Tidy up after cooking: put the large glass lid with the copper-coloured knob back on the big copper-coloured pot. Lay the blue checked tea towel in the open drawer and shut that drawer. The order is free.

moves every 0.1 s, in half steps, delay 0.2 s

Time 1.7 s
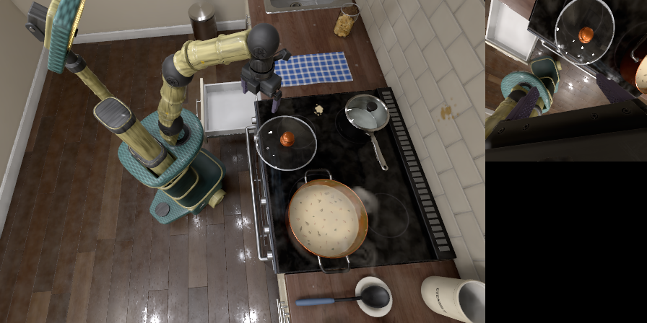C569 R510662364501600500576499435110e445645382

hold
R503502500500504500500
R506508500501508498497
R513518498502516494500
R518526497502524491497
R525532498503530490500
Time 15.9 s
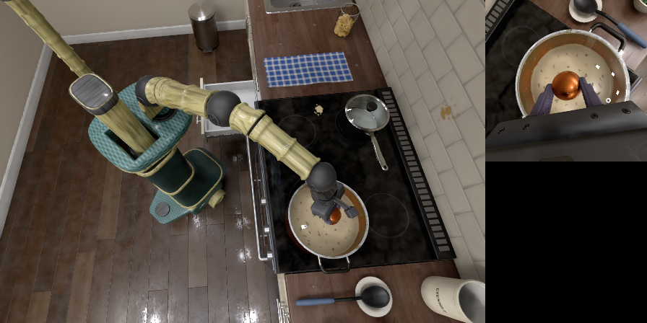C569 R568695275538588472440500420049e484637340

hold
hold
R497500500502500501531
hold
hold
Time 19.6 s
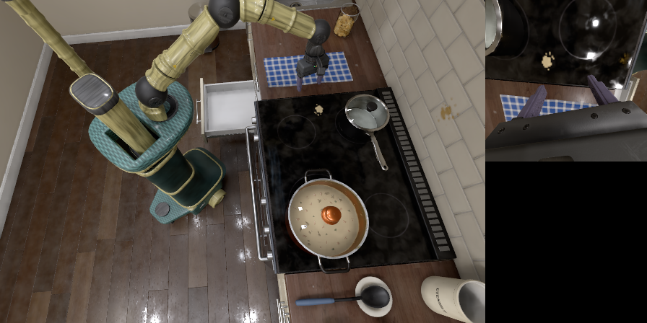C569 R563702418506599488405502467080e484623419

R499540602507514504500
R500548598507514504500
R500556592507514504500
R498564591509514502500
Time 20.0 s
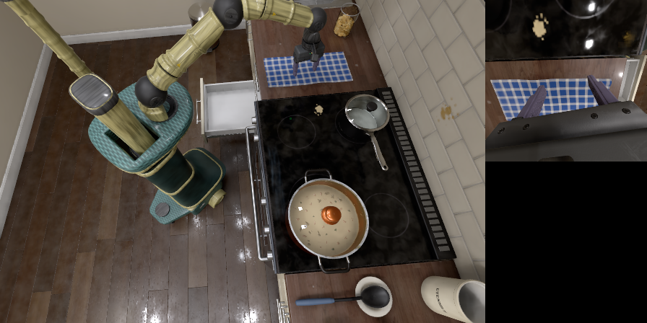C569 R563710440503600493403501477080e487634428

R498572582509514502500
R499574575508512499500
R500564555506510500500
R499544538506508500500
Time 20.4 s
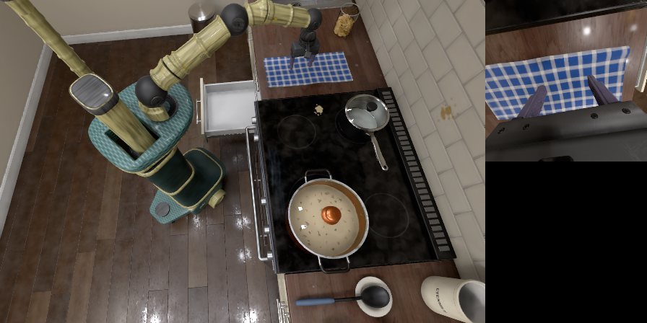C569 R563724456500600498401500486080e490649435

R499522520
R499506507
hold
hold
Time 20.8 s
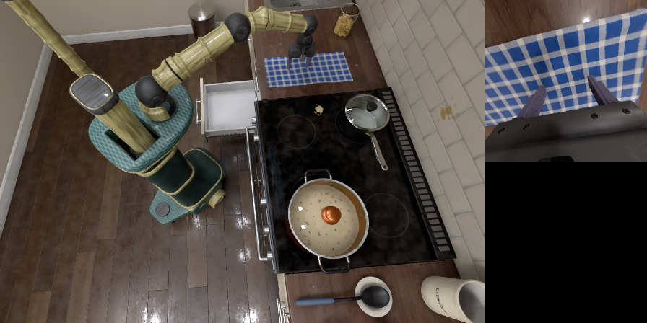C569 R563732464501600500400501491080e491654437

hold
hold
hold
R499502507
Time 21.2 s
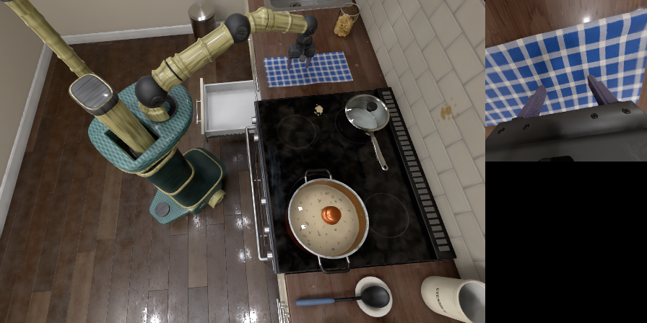C569 R563732463501600501400501491080e491654437

hold
R499500504
hold
hold
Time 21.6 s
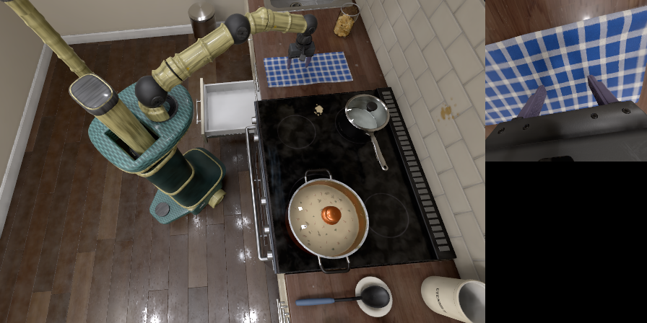C569 R563732464501600501400501491080e491655437

R500500497
R501504496
R500508497
R500510500
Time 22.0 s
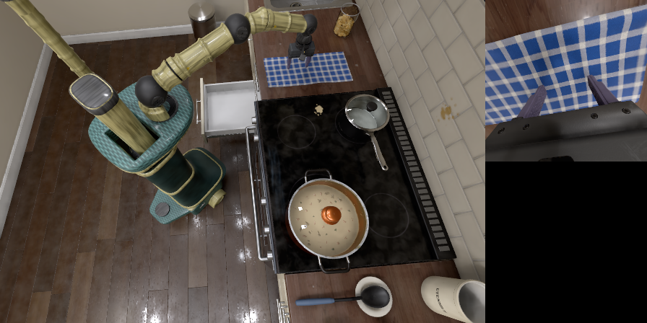C569 R563733464501600501400501491080e491655437

R500510500
R498510499
R498510499
R501512498
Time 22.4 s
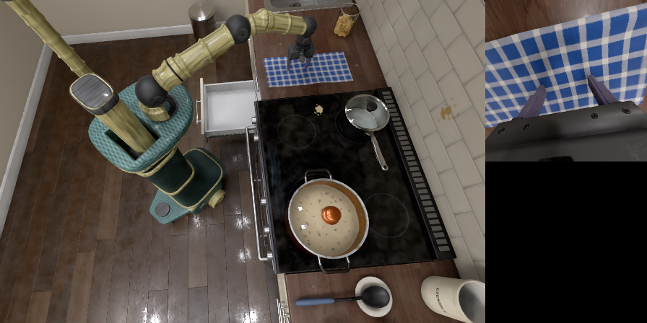C569 R562735464501600501400501490080e491656437

R501510498
R500510497
R500510500
R500500500
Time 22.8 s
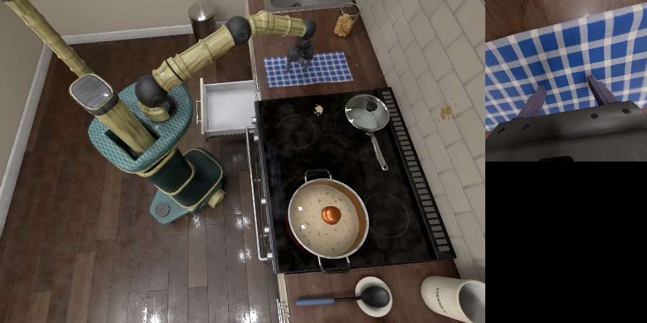C569 R563737464501600501400501491080e492658437

hold
hold
hold
R499500502
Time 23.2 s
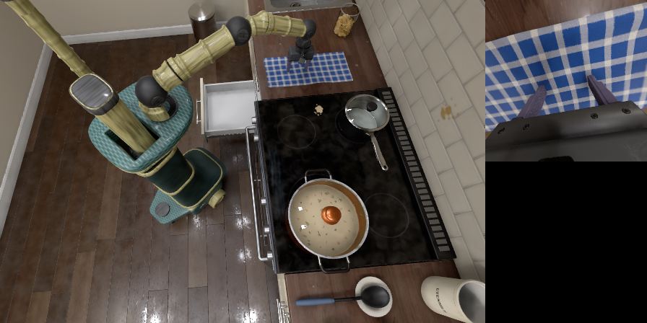C569 R563737464501600501400501491080e492658437

hold
R498500499
R498500499
hold
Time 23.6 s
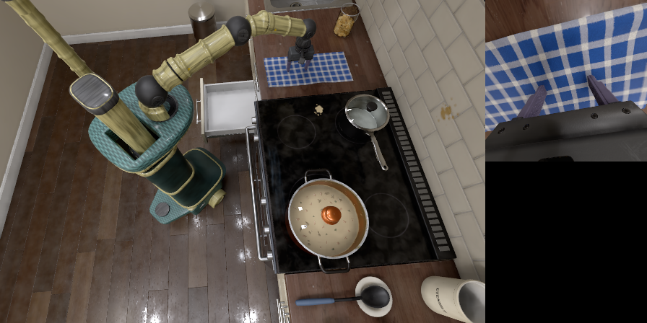C569 R563737463501600501400501491080e492658437

R499502504500500500490
R499502502
R498504499500500500490
R500504497500500500490
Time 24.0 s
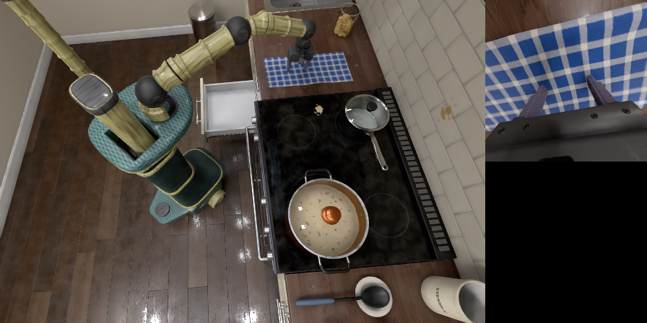C569 R563737464501600501400501491070e492658437

R501506496500500500490
R501506496500500500490
R501506496499500502490
R502506494499500502490
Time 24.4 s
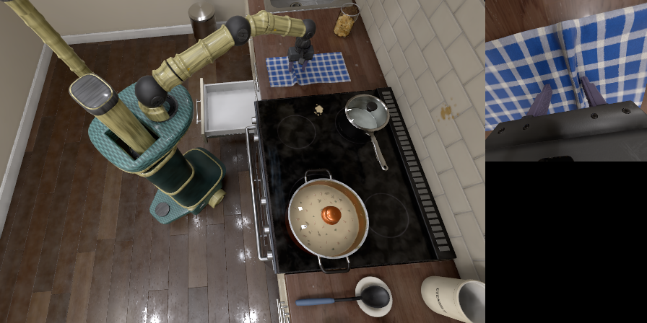C569 R563737464501600501400501491050e492657437

R501506493500500500490
R498506493500500500490
R497506495500500500490
R501506496500500500490
